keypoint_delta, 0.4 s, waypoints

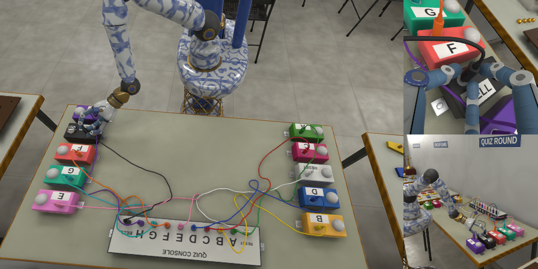R -435 767 447, -71 46 -53, -59 3 81, 23, tips 0 -23 146, 19 11 146, -11 10 144. Base. Camera 844, 3 87 49, 100 -3 0

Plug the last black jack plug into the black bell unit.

R500501501508501489493502510t500499500i501500501m480504505 B500500500
